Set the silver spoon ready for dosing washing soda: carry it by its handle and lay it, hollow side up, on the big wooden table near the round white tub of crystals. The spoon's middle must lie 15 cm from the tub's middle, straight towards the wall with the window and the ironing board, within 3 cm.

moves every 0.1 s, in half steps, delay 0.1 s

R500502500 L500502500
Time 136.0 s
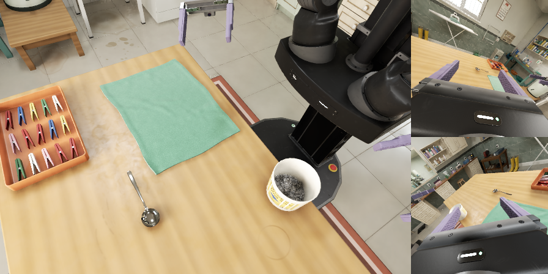C557 R504604391497534406403524511110e569529475 L583597295403519486481476595110e676530361

R496506492502500501500
R486512478504498501492
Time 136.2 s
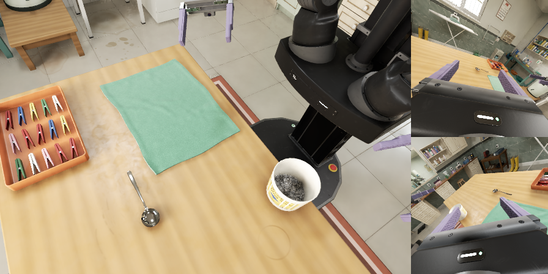C557 R504604391497534406403524511110e569529475 L583597294403519486481476595110e676530361

R476520460505498504500
R465528446507498504485
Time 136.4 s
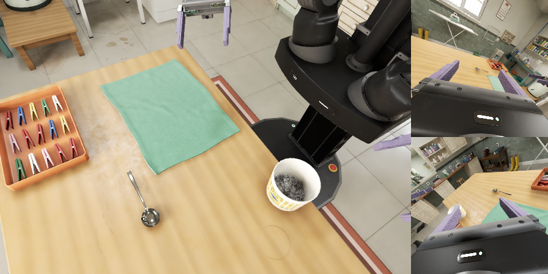C557 R502606387498535407403523511103e567530474 L583597295403519486481476595110e676530361

R457536435509498505500
R453542427511498506490
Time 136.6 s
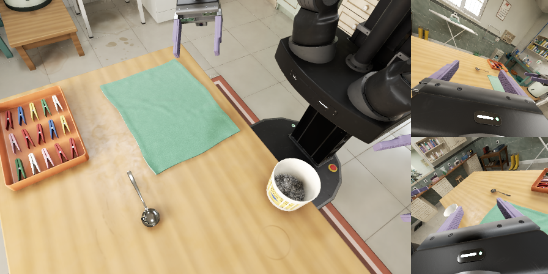C557 R498609381498538408403521510093e562531471 L583597294403519485481476595110e676530361

R449546426513498506500
R447548425513498506490
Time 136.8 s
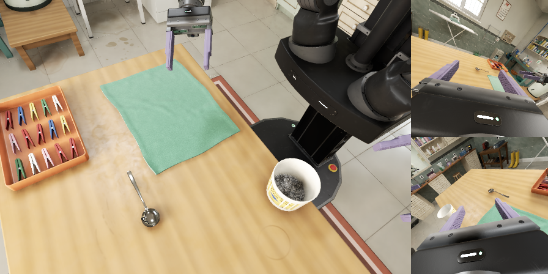C557 R493614372499542409402518510083e555534466 L583597294403519485481476595110e676530361

R449550426511498506500
R449552426510500508495
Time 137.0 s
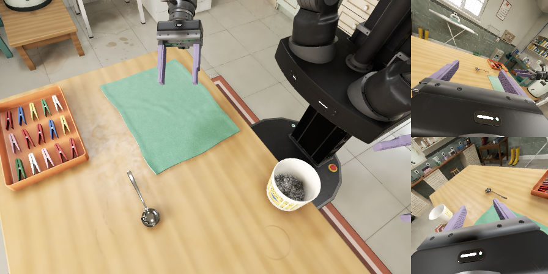C557 R487619364499546411402516509074e548537460 L583597294403519485481476595110e676530361

R450552428510500508500
R450554428511498506500
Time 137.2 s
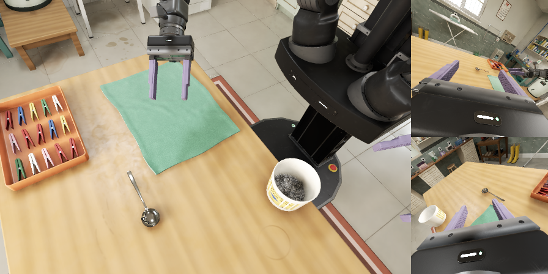C557 R482625355499549413401513509070e542542454 L583597294403519485481476595110e676530361

R450556428513498506500
R452558429512498508500
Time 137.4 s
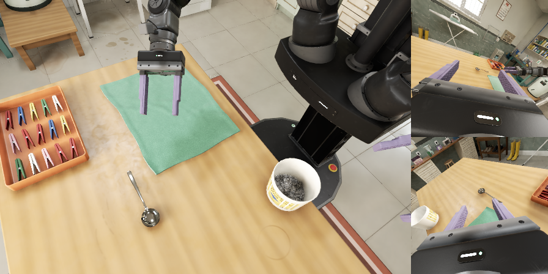C557 R476631347499553415401511507070e536547447 L583597294403519485481476595110e676530361

R454558430512500508500
R456560430512500508500
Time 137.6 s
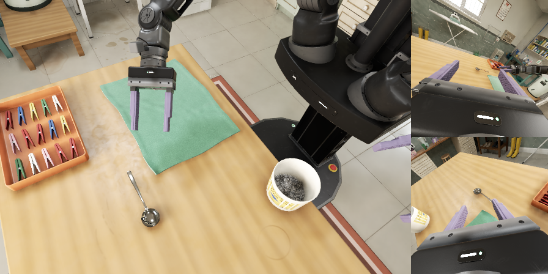C557 R471637339499557418401508507070e532554439 L583597294403519485481476595110e676530361

R461556434512498508500
R469550443512498508500
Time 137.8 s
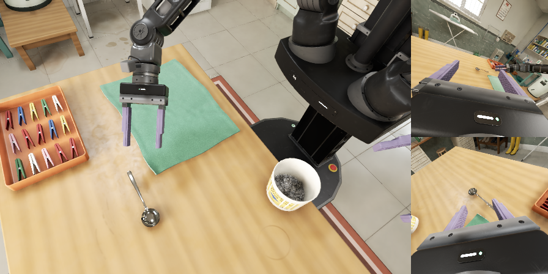C557 R467643331498561420400505506070e530561430 L583597294403519485481476595110e676530361

R477540456509500505500
R485530470507500504500
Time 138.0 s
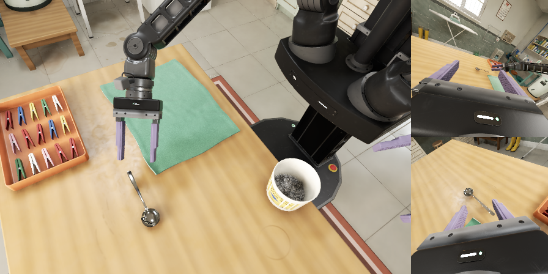C557 R464648325498564423400502505070e529569423 L583597294403519485481476595110e676530361

R490520480505500504500
R495512490503500503500
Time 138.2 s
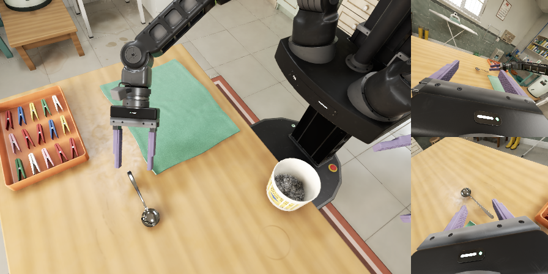C557 R463651322498566425400501504070e529574419 L583597294403519485481476595110e676530361

R497506495 L501502503
hold
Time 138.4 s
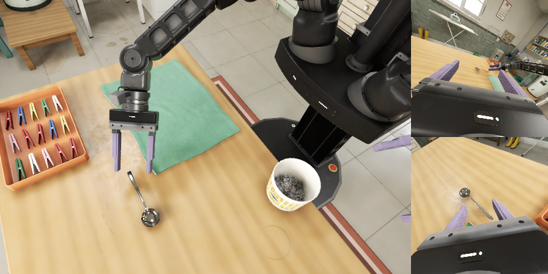C557 R462652321497567425400500504070e529577417 L583597294403519485481476595110e676530361

hold
hold
hold
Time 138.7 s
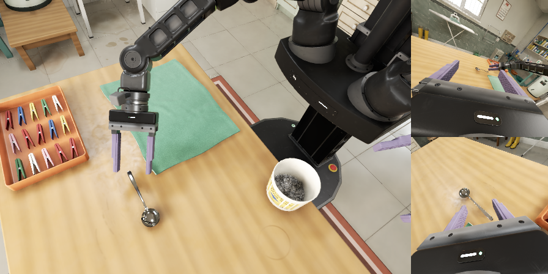C557 R462652321497566425400500504070e529577416 L583597294403519486481476595110e676530361

hold
R501502504
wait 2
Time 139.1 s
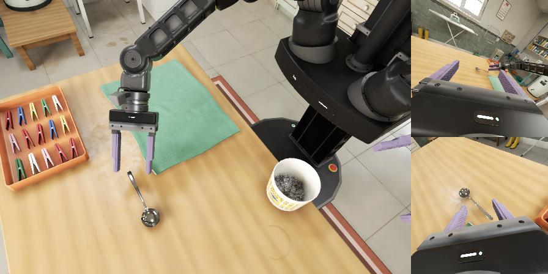C557 R462652321497566425400500504070e529577417 L583597294403519486481476595110e676530361

R503502499500500500466
R509510486500502500500
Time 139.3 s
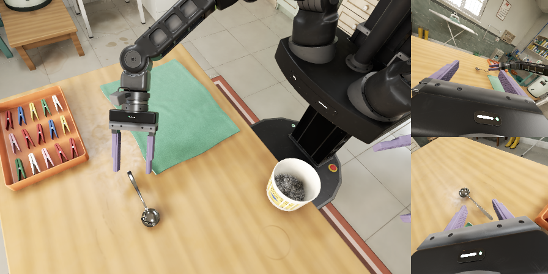C557 R462652321497566425400500505070e529577417 L583597294403519486481476595110e676530361

R515520474
R516534465500502500500
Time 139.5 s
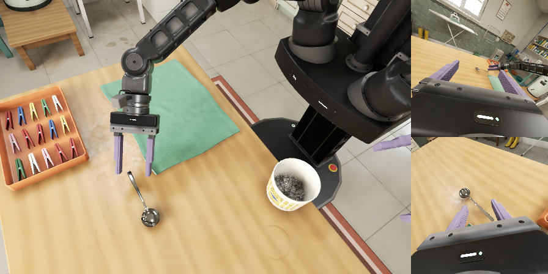C557 R463654319496567425400500505059e529577416 L583597294403519486481476595110e676530361

R510542463500504500500
R505540474
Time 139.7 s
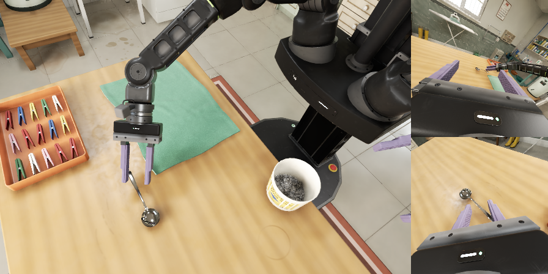C557 R465658315496567426400500506041e530580413 L583597294403519486481476595110e676530361

R501530485
R499520496
